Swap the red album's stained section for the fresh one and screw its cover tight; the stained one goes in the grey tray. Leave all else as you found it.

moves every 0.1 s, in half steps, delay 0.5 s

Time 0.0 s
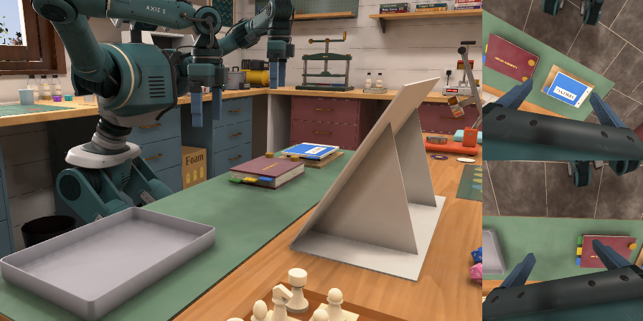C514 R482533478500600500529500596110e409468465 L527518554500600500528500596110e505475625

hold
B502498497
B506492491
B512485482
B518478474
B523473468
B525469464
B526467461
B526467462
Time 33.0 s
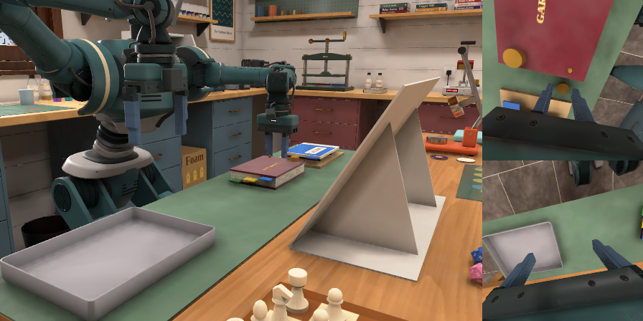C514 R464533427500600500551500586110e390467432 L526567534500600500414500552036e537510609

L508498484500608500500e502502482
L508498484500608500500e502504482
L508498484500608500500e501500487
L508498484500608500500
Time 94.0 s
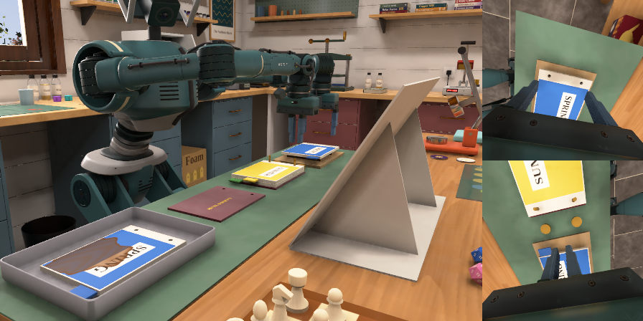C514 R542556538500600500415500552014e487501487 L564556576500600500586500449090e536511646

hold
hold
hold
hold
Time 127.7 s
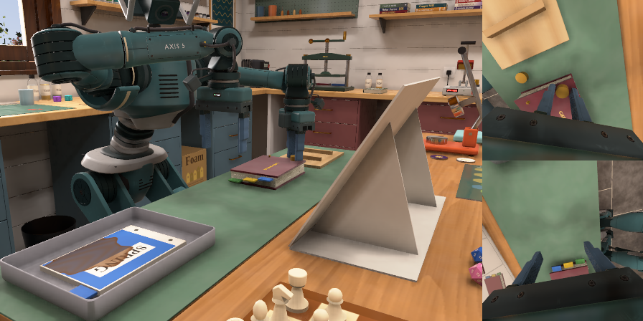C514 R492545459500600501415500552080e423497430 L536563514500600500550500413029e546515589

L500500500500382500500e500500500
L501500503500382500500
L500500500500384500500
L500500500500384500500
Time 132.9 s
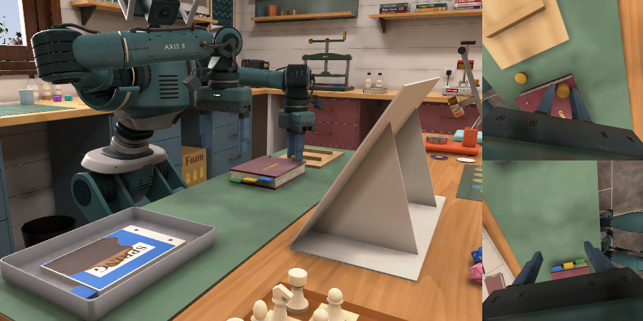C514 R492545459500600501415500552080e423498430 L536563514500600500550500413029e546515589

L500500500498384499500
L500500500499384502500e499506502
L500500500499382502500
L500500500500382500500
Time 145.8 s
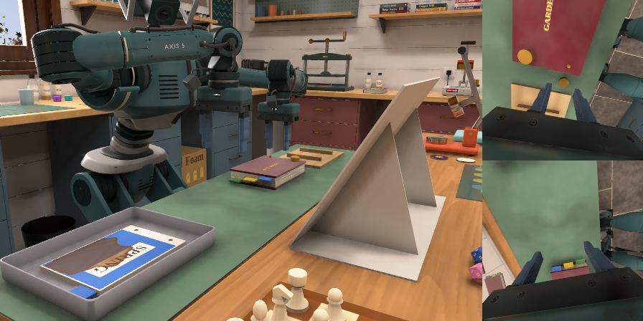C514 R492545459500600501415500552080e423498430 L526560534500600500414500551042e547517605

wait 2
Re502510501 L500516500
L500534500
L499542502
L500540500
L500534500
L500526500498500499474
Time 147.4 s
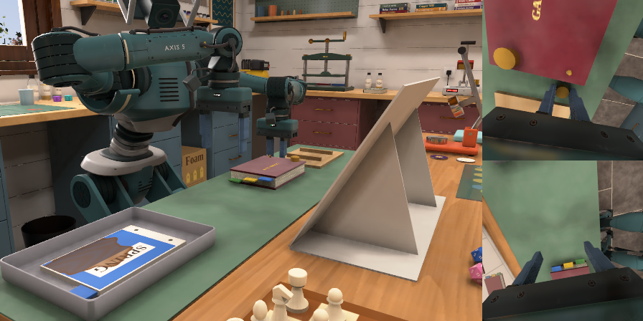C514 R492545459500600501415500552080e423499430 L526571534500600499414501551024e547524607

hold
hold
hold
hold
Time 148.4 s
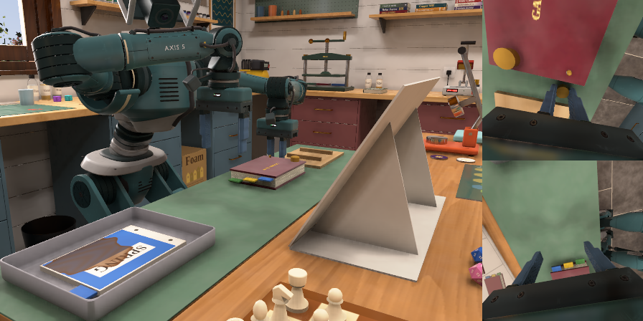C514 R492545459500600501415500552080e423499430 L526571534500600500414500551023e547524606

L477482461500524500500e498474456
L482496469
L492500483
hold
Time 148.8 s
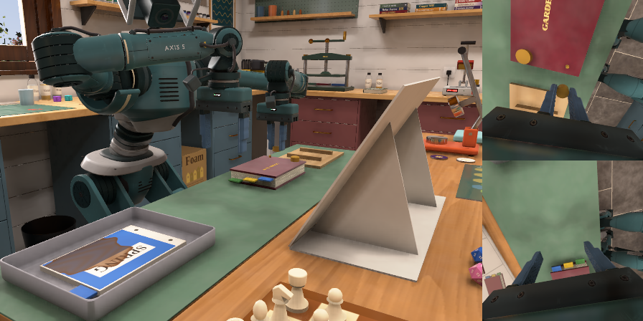C514 R492545459500600501415500552080e423499430 L526558533500600500415500552023e547517604

L500500500
hold
hold
hold
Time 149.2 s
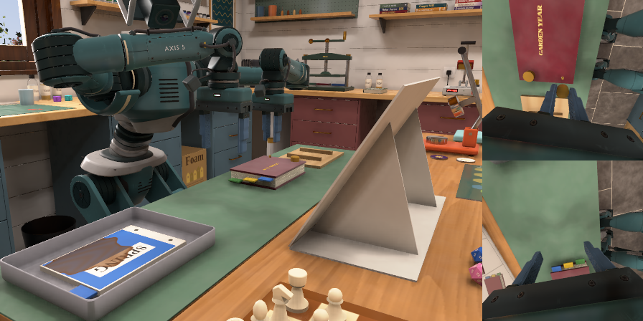C514 R492545459500600501415500552080e423499430 L521553526500600500424500565023e547510595

hold
L499514497
L498528496
L497534498
L498534499
L498526499
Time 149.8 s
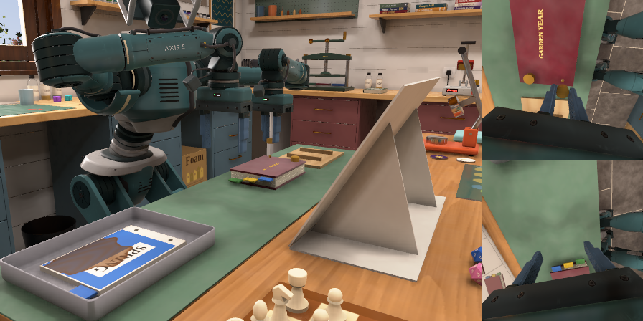C514 R492545459500600501415500552080e423499430 L521553525500600500424500565023e547510595

L500516500
L500508500
hold
hold
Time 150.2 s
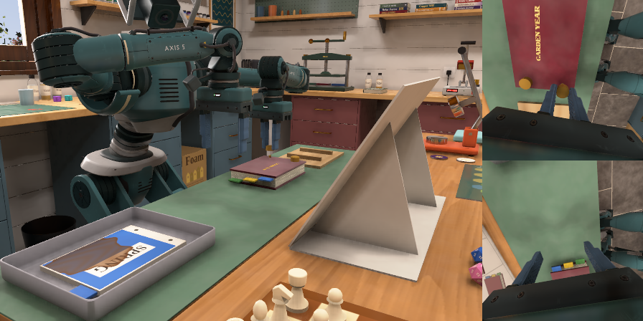C514 R492545459500600501415500552080e423499430 L520559524500600500424500565023e547513594

L500500500502550501506
L500500500502600501500
L500500500500614500500
L500500500500616500500e500492500
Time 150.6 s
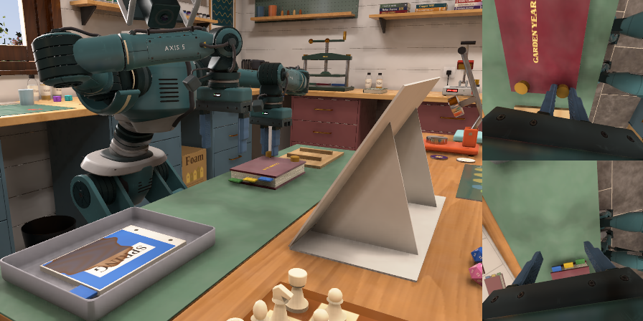C514 R492545459500600501415500552080e423499430 L520562524500600500424500565023e547515595

L501500498500616500500
L501500498500616500500
L501500498501616498500
L501500498501616498500
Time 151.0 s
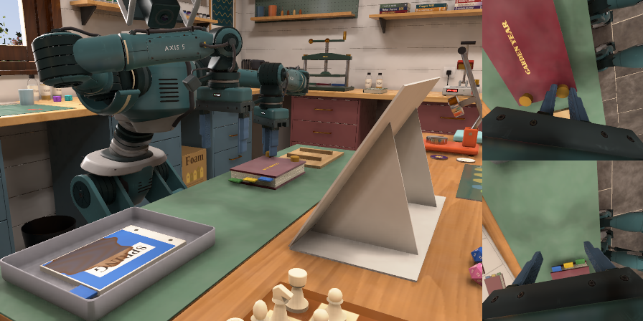C514 R492545459500600501415500552080e423499430 L520562524500600500462500593023e547516595

L501500498500616500500
L501500498500618500500e499492497
L501500498500616500500
L501500498500616500500
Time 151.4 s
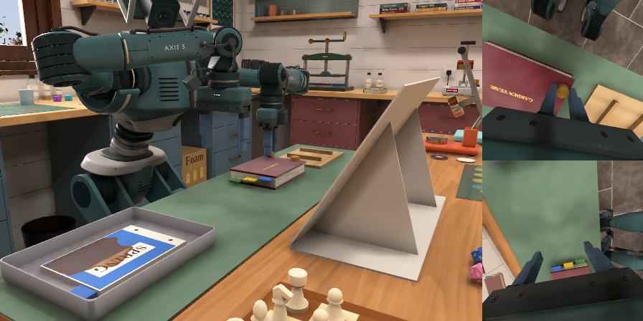C514 R492545459500600501415500552080e423499430 L520562524500600500557500582023e547515595

L501500498500616500500
L499500497500618500500
L499500497500616500500
L498500499500616500500e499494497
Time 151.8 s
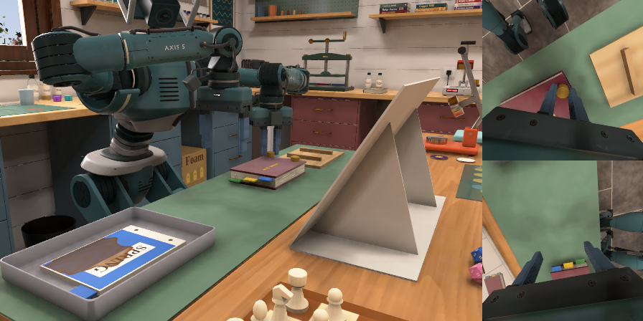C514 R492545459500600501415500552080e423499430 L520562524500600500598500518023e547514595

L498500499500616500500
L498500499500616500500
L498500499500616500500
L498500499500618500500
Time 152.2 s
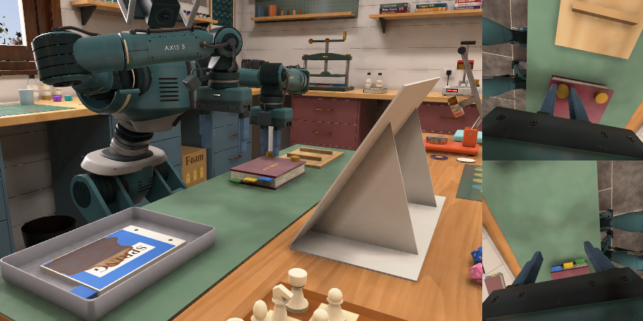C514 R492545459500600501415500552080e423499430 L521562524500600500576500435023e547514595

L498500499500618500500e499492497
L500500500500616500500
L499500502501616498500
L499500502501616498500
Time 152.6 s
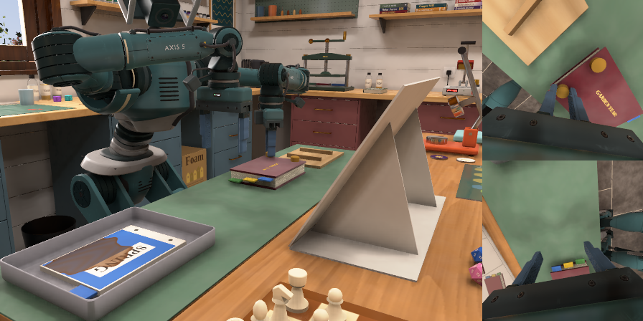C514 R492545459500600501415500552080e423499430 L521562524500600500499500400023e547514595

L499500502502616501500
L499500502502600501510
L499500502500518500506
L500500500500430500500e500498500
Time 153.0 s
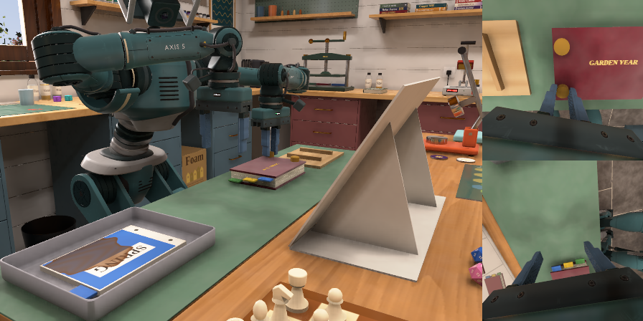C514 R492545459500600501415500552080e423498430 L520562524500600500421499438023e547513595

L503500499500390500500
L501500498500384500500
L500500500500382500500e502498504
L500500500498382499500
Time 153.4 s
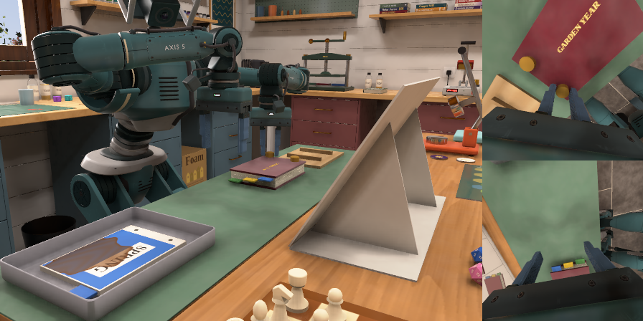C514 R492545459500600501415500552080e423498430 L520562524500600500400500507031e547513595

L500500500500384500500
L502498501500384500500
L500500500500382500500
L500500500500382500500e500496500
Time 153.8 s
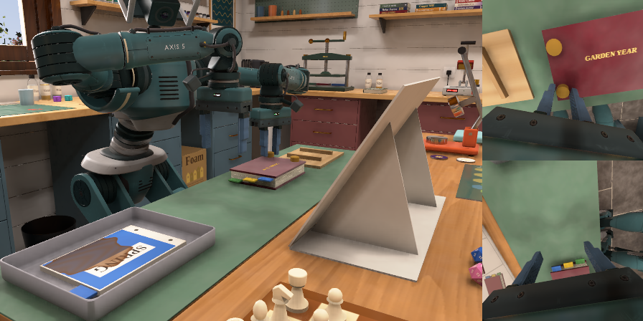C514 R492545459500600501415500552080e423499430 L520562524500600500434500425029e547513595

L500500500500384500500
L500500500500384500500
L500502500500384500500
L500500500500382500500
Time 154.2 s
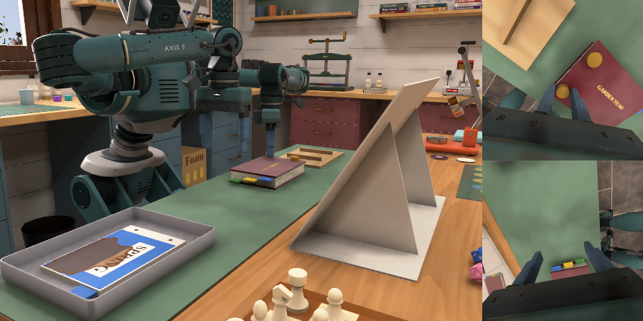C514 R492545459500600501415500552080e423499430 L520562524500600500505500400029e547514595

L500500500500382500500e500500500
L500500500498382499500
L500500500498384499500
L500500500500384500500e499498497
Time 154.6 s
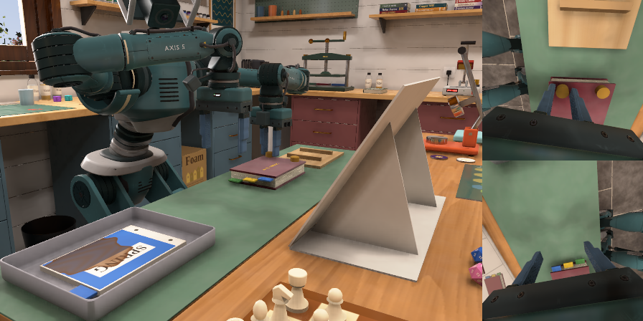C514 R492545459500600501415500552080e423499430 L520562524500600500581500441029e547514595

L500500500500382500500
L500500500500384500500
L500500500497384501500
L500500500498382499500e500500500
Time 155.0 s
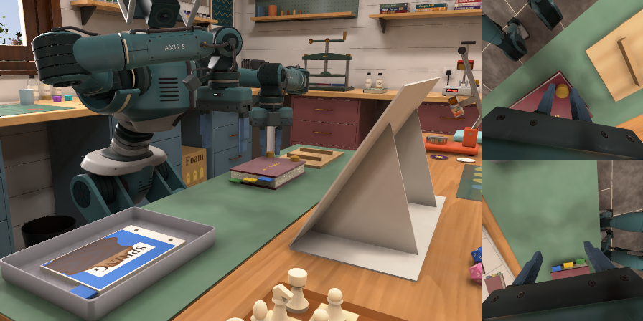C514 R492545459500600501415500552080e423499430 L520562524500600500596500527029e547514595

L500500500500384500500
L500500500499384502500
L500500500499382502500e501498503
L500500500500398500490
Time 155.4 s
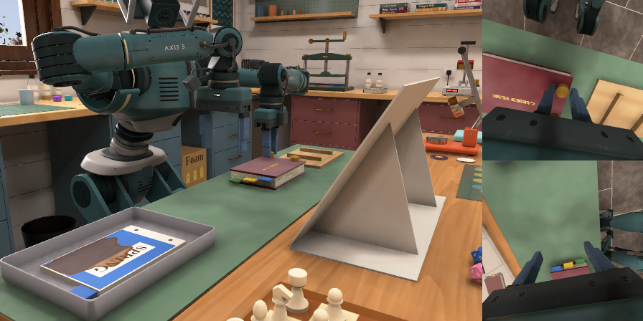C514 R492545459500600501415500552080e423499430 L520562524500600500540500592029e547515594

L500500500501482498500
L500502500500572500500
L500502500500610500500
L500502500500616500500
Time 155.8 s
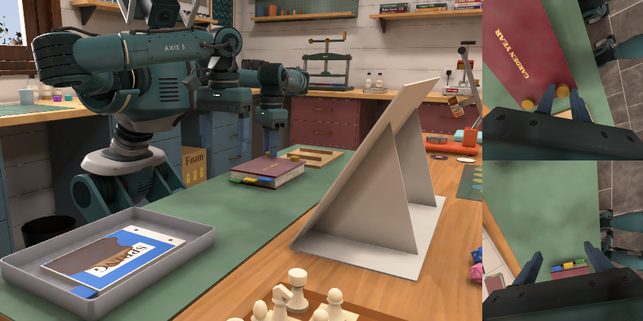C514 R492545459500600501415500552080e423499430 L520562524500600500454500589029e547516594

L500502500500618500496
L500502500500618500500e500494500
L500502500500616500500
L499502502502616501500
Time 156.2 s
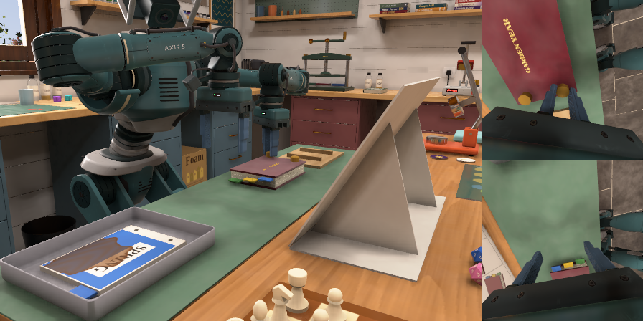C514 R492545459500600501415500552080e423499430 L520562524500600500460500591023e547515594

L499502502503618499500
L499502502501618498500
L500502500500616500500e500496500
L502502501502616501500
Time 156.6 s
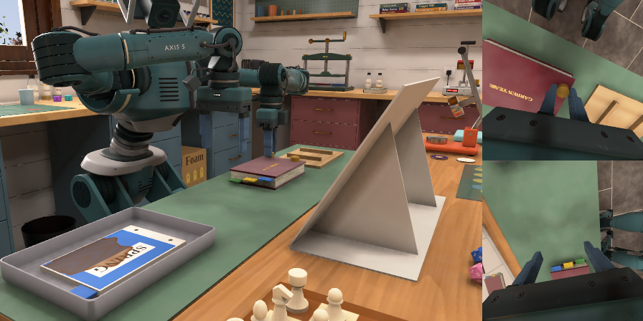C514 R492545459500600501415500552080e423499430 L520562524500600500555500583023e547515595

L502502501501618498500
L502502501501618498500
L502502501500616500500
L502500501500616500500e500492500
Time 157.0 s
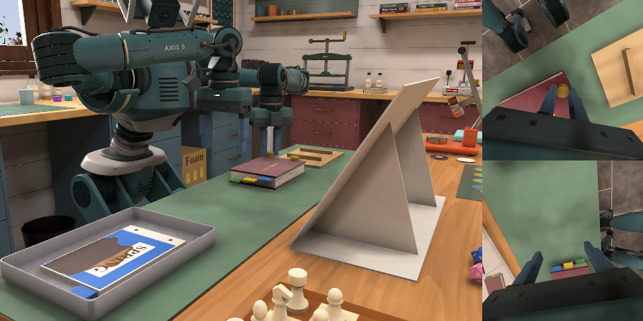C514 R492545459500600501415500552080e423499430 L520562524500600500598500520023e547515594

L502502501501618498500
L502502501501618498500
L502502501501616498500
L502502501500616500500
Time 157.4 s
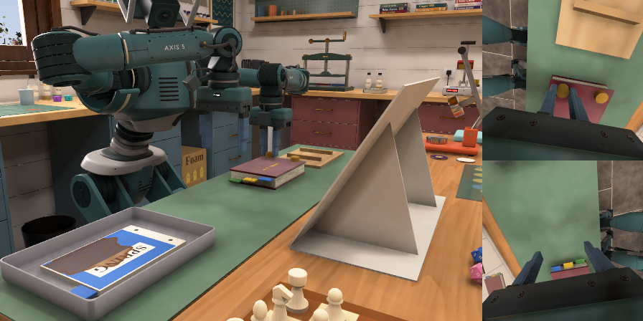C514 R492545459500600501415500552080e423499430 L520562524500600500570500428023e547515595

L502502501502616501500
L500502500503618499500e502494501
L500502500501618498500
L500502500500618500500
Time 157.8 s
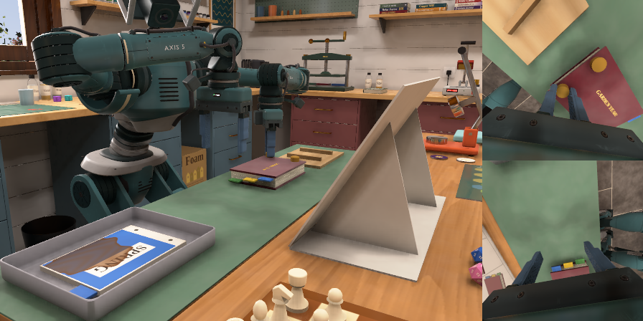C514 R492545459500600501415500552080e423499430 L520562524500600500499500400023e547514595

L500500500500616500500
L500500500500608500500e501496503
L500500500500568500500
L500500500500524500500
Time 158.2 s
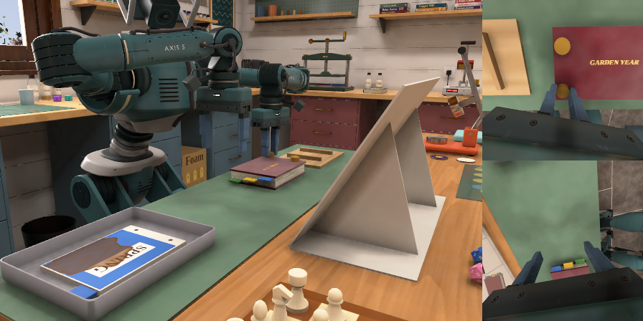C514 R492545459500600501415500552080e423499430 L520562524500600500415500447023e547513595

hold
hold
L500500500500450500510
L500500500500402500506
